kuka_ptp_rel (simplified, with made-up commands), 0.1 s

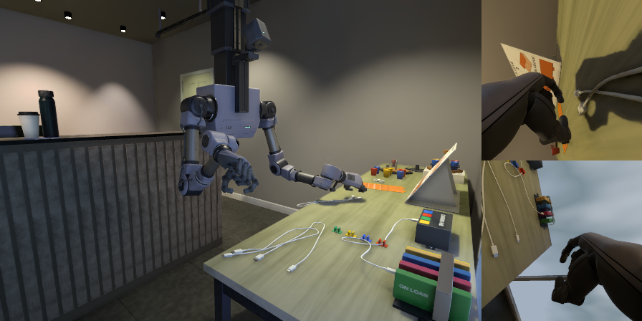R joints 5 10 131 0 -75 -37, 510 -346 1030, 46 -50 -73, 84 51 18, 16, tips 15 25 108, 23 68 109, 5 44 74, -11 40 66, -27 38 59. L joints -1 17 88 -48 -66 23, 436 537 857, -21 76 -62, -92 -36 -13, 14, tips 15 -26 109, 23 -66 109, 5 -44 74, -11 -40 66, -27 -37 59. Torso joints 470. Base. Camera 1043 -766 1239, -77 62 -16, 63 78 0

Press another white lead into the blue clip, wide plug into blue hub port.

R: PTP_REL {A1 -0.02, A2 -0.11, A3 0.02, A4 -0.05, A5 -0.01, A6 -0.06}
R: GRIP(15.5)
L: PTP_REL {A1 -1.39, A2 0.71, A3 0.88, A4 1.53, A5 1.44, A6 0.26}
L: GRIP(13.1)
